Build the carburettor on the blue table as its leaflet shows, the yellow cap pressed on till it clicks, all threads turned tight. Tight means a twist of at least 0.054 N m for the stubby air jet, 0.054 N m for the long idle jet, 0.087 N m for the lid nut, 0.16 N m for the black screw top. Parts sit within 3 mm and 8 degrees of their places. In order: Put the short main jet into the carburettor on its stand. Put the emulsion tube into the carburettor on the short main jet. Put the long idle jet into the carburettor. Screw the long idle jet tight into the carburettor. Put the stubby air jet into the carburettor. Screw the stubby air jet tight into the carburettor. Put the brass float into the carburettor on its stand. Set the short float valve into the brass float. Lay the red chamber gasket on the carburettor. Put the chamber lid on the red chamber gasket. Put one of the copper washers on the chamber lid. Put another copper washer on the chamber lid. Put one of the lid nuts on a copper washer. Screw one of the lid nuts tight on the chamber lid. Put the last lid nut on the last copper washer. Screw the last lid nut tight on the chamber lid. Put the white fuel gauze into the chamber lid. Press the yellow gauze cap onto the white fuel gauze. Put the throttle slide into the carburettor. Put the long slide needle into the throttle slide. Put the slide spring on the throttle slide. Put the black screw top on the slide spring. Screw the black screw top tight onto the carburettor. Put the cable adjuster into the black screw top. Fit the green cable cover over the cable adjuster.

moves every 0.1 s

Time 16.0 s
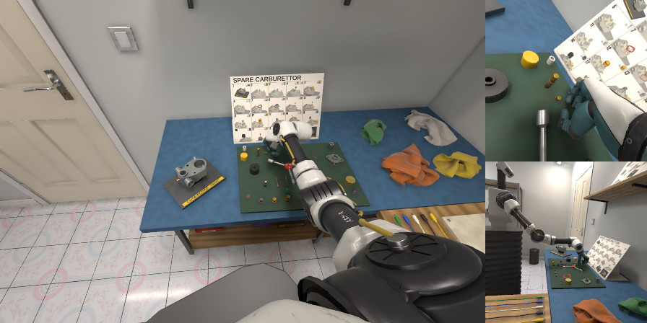C550 R535668410500600501441499581005t518532606i518562608m506543575r490540566l479539559e551608312 E474549

hold
Ri500499500
Rt500505500i501495500
hold
Ri500495500
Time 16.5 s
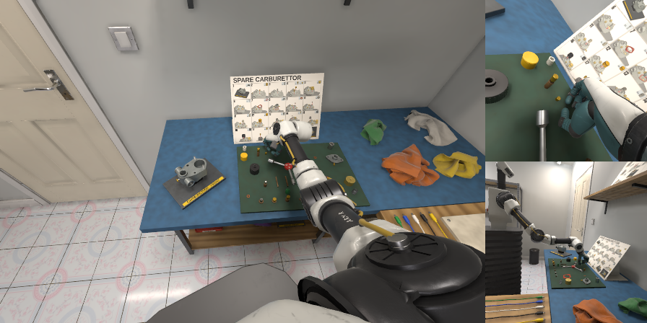C550 R535668410500600500441500581000t518536606i519559608m506543575r490540566l479539559e551608312 E474549

Ri500495500
Ri500495500
Rt500501500i501495500
Rt500502500
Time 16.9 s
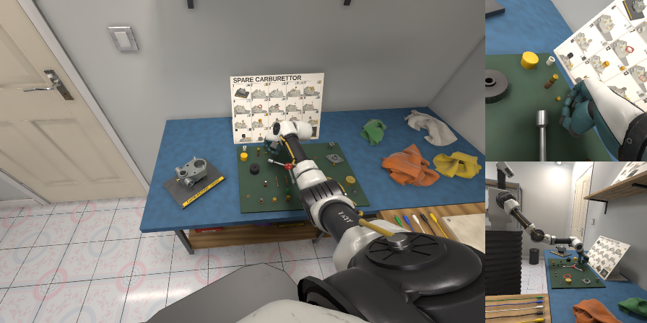C550 R535668410500600500441500581000t518538606i519553608m506543574r490540566l479539559e551608312 E474549

Rt500503500
Rt500504500
Rt500504500
Rt500501499i500498498m500500499
Ri500497498m500500498r500500498l500500499
Rm500500497r500500497l500500498
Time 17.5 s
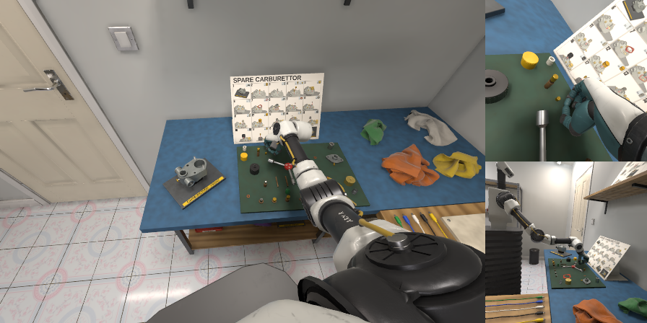C550 R535668410500600500441500581000t517540606i519552608m506543574r490540566l479539559e551608312 E474549

Rt500501499m500500497
Rt500501500i500499500m500500499
Rt500498500i499504500m500500501r500500501l501500500
Rt500494500i499509500m500500502r500500502l501500502
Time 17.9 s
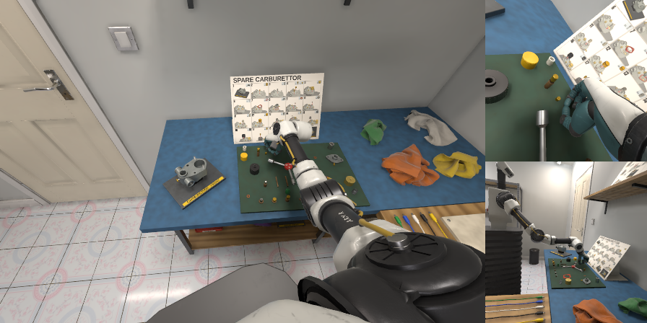C550 R535668410500600500441500581000t517539606i519553608m506544572r490540564l479539558e551608312 E474549

Rt500493500i499510500m500500502l500500502
Rm500500502r500500502l500500502
Rr500500501
R500494498
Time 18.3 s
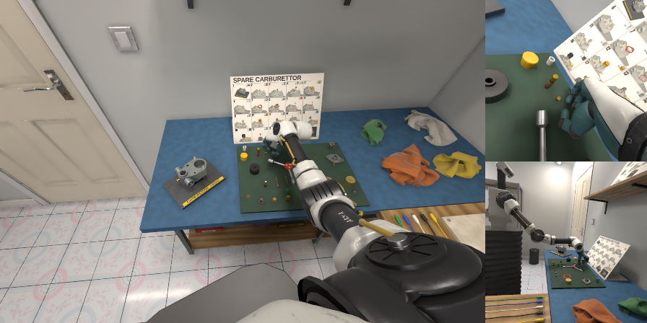C550 R535668410500600500441500581005t517532606i518562608m506543574r490540566l479539560e551608312 E474549

R500487498
R500483499
R499482499
R499487498
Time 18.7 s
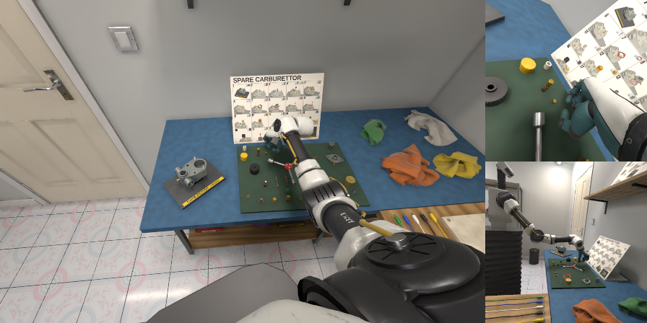C550 R535662410500600501441499581005t517532606i518562608m506544574r490540566l479539560e553609312 E474549

R500492498
hold
hold
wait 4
R499492499
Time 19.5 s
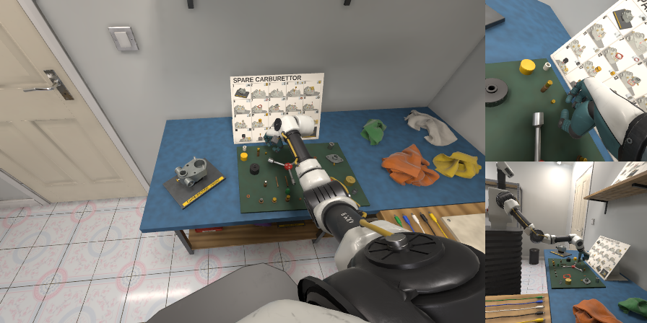C550 R535662410500600500441500581005t517532606i518562608m506544574r490540566l479539560e554609311 E474549

R499486499
R500481499500501500500
R499480498500505500500
R497480498500516500500
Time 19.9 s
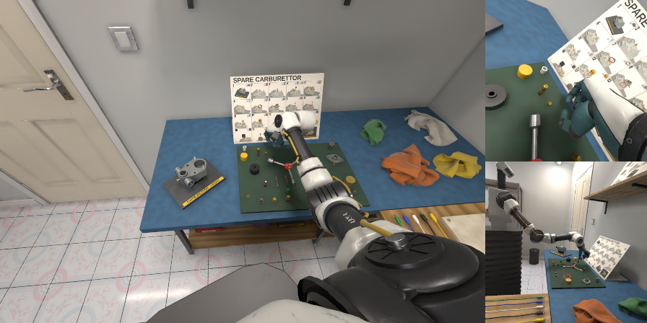C550 R535656410500600501443499582005t517532606i518562608m506544574r490540566l479539560e555609311 E474549

R494483497500528500500
R493489496500534500500
R493494497500536500500
R493498498500537500500
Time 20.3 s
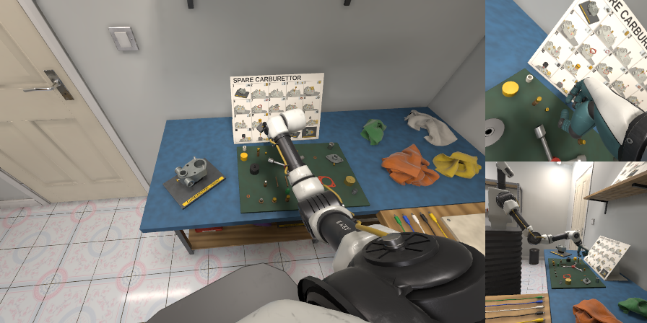C550 R533651409500600500483499599005t517532606i518562608m506544574r490540566l479539560e549614307 E474549

R492500498500538500500
R493506497500536499500
R494513497500531499500
R496516498500520499500
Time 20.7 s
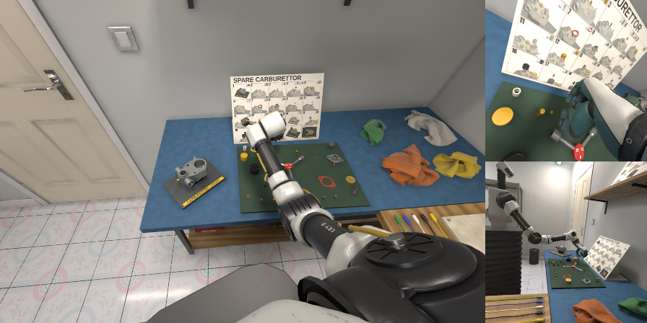C550 R531654409500600501532500595005t517532606i518562608m506544574r490540566l479539560e537615306 E474549

R498516498500510500500
R499514499
R499512498
R499506498
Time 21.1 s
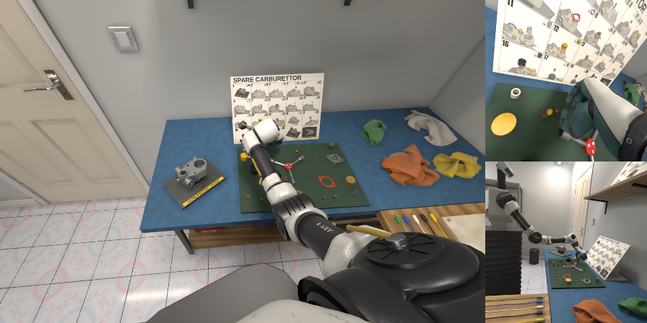C550 R530661408499600501540500591005t517532606i518562608m506544574r490540566l479539560e535615306 E474549

hold
R500499499
hold
hold
